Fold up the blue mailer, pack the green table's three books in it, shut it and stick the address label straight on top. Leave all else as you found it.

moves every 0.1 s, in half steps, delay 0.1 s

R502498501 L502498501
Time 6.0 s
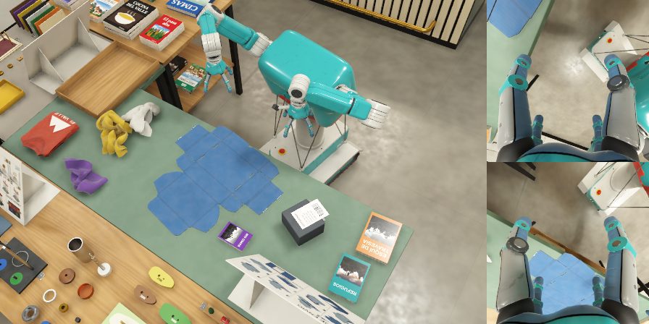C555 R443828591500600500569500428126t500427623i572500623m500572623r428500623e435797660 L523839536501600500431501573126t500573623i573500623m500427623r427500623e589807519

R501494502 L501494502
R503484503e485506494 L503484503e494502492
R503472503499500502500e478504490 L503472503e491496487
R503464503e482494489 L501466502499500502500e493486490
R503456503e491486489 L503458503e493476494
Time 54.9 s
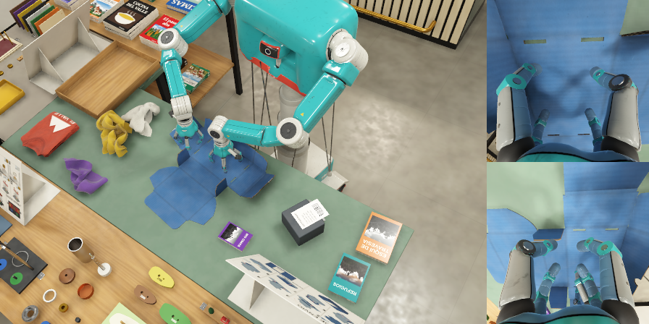C555 R411844523497600496600503499044t500471622i526500622m500528622r475500622e403778597 L449863516500600500499500400094t500552624i557500623m500445624r447500624e514792490

R450498480 Li498500500
R487496494
hold
hold
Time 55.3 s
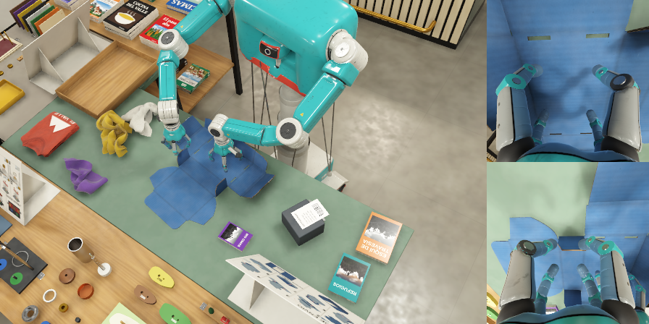C555 R402844519497600494600503499048t500470623i530500623m500530623r470500623e405777594 L449863516500600500499500400096t500554624i555500623m500445623r445500623e514793490

hold
hold
R503498503
L500500500
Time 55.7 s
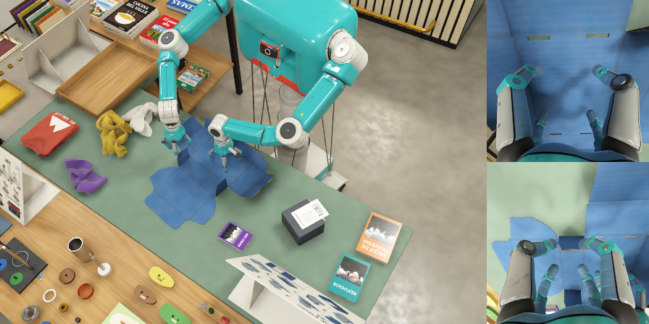C555 R402844519496600494600504499048t500470623i530500623m500530623r470500623e404777594 L449863516500600500499500400096t500554624i555500623m500445623r445500623e514792490

hold
hold
R500502500t500501500m500499500
R496514493500496500500t500503499i497500499m500497499r503500499 L498510499500496500500
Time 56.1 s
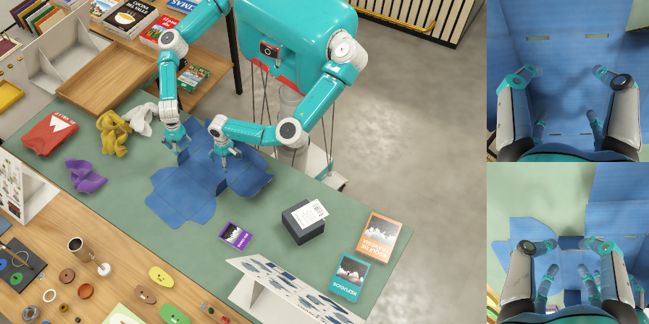C555 R402844519496600494600504499048t500470623i530500623m500530623r470500623e404777594 L449863516500600500499500400096t500554624i555500623m500445623r445500623e514793491

R494526486500492500500t500507498i490500497m500490497r510500497 L494522498500492500500
R494532490t500504500i496500500m500496500r504500500 L494528498
R499534498t500503501i497500501m500497501r503500501 L498524499499498502500
R501534502t500502501i499500502m500499502r501500502 L502516501
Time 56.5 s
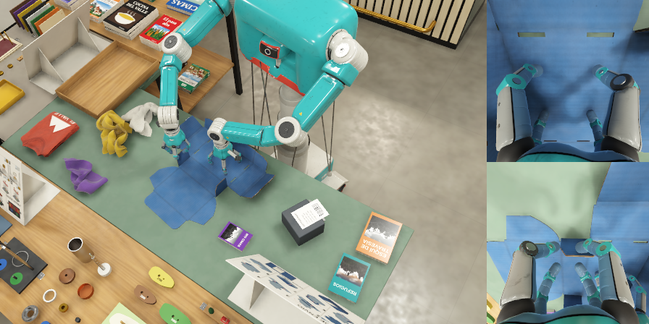C555 R401850517497600494600503502037t500475622i525500622m500525622r475500622e408779591 L447867516500600500502500400096t500554624i556500623m500445623r446500623e513794493

R500532500m500499500
R498520499t500506498i492500497m500491497r508500497
Rt500501500i498500500m500498500r502500500 Lm500501501r500500501
R500498500t500504499i494500498m500494499r506500498
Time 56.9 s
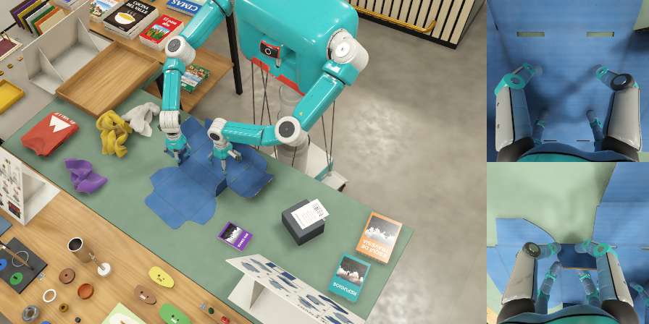C555 R401856517496600494600504502030t500478622i521500622m500521622r478500622e410782590 L447867516500600500502500400097t500555623i556500622m500445623r445500623e513794493

Rt500498501i503500501m500503501r497500501 Lt500501499r499500501
Rt500499501i502500501m500502501r498500501 Li498500501
Li498500502
R498498499r499500501 Lm500501501
Lt500500501
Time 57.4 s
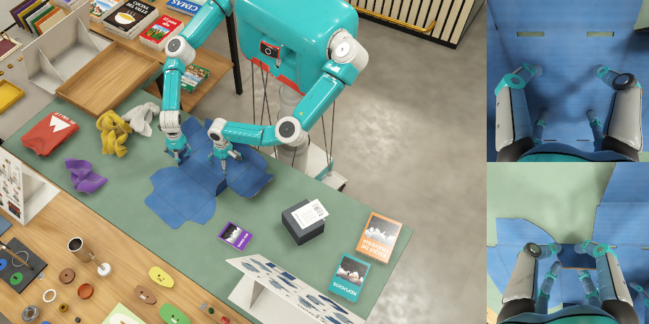C555 R401856518496600494600504502031t500477623i522500623m500522623r477500623e410782590 L447867516500600501502501400097t500555623i556500623m500445623r446500623e513794493

R499498498
hold
hold
Li497500502
Rt500506500i495500500m500495500r505500500
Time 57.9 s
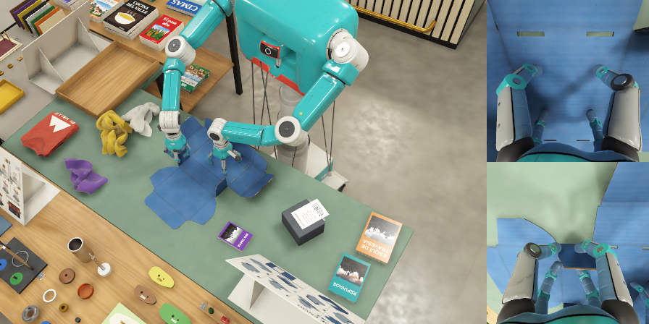C555 R401856517496600494600504502032t500477623i522500623m500522623r477500623e410782590 L447867516500600501502501400097t500555623i556500623m500445623r446500623e513794493

Li497500501
Rt500506500i495500500m500495500r505500500 Lr498500501
Rt500506500i495500500m500495500r506500500
Rt500506500i495500500m500495500r506500500 Li496500501m500502501
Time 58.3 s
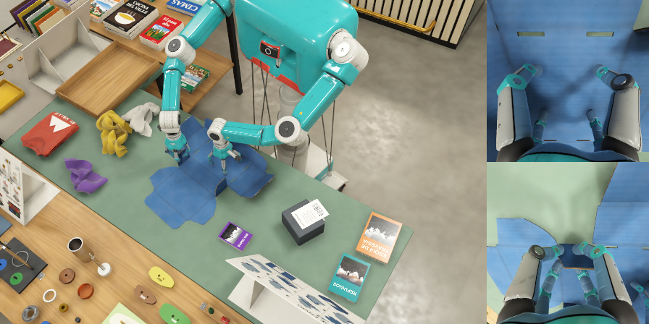C555 R401856517496600494600504502021t500483624i518500623m500518623r482500623e410782590 L447867516500600500502500400097t500555624i556500623m500445623r446500623e513794493

Rt500506500i495500500m500495500r506500500 Lm500502500r498500500
Rt500506500i494500500m500494500r506500500
Rt500506500i494500500m500494500r506500500 Lr497500500
Rt500506500i494500500m500494500r506500500 Lr497500500
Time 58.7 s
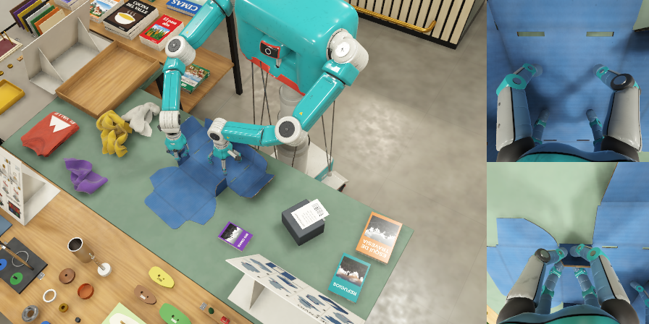C555 R401856517496600494600504502009t500490624i513500624m500512624r488500624e410782590 L447867516500600500502500400097t500555624i556500623m500445623r446500623e513794493

Rt500501499i494500499r502500499
Ri494500500m500499499
Rt500508496i493500496m500491495r509500495 Lr497500500
Rt500517491i482500488m500480487r521500487 Li495500501
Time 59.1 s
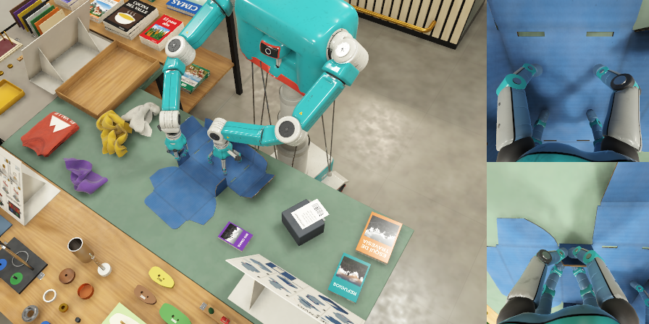C555 R401856517496600494600504502007t500491624i509500625m500511624r489500624e410782590 L447867516500600500502500400097t500555624i556500623m500445623r446500623e513794493

Rt500523485i473500478m500470478r531500478
Rt500524483i470500475m500468475r532500475
Ri471500476m500469476
Rr531500476
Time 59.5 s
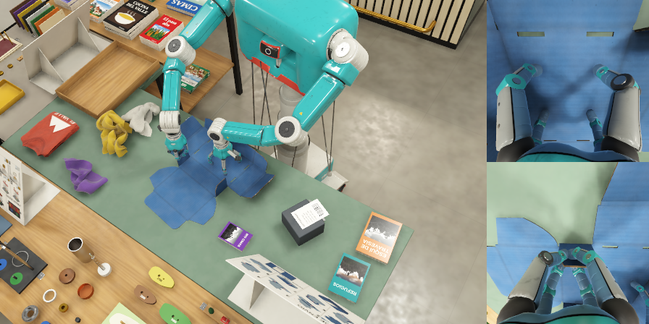C555 R401856517497600494600504502002t500494623i507500623m500509623r492500623e411782590 L447867516500600500502500400097t500555624i556500623m500445623r446500623e513794493

Lr496500500
Li494500501
R502494507499498504500e489492509
R511486513496498507500
R517482521493500509500
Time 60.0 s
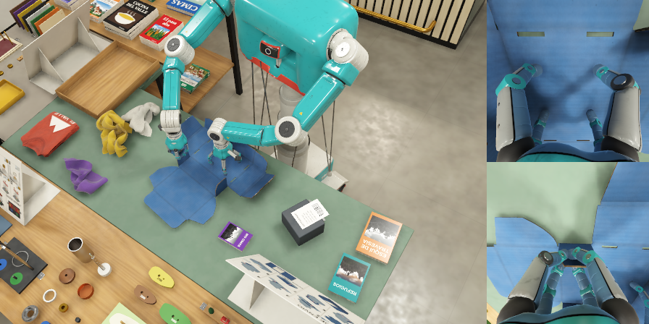C555 R402855518495600492600505503002t500494623i507500623m500508623r492500623e410782591 L447867516500600500502500400097t500555624i556500623m500445623r446500623e513794493

R520482524492500508500 Lm500503501
R523482523492500508500
R527486522493500510500
R530486521493502510500
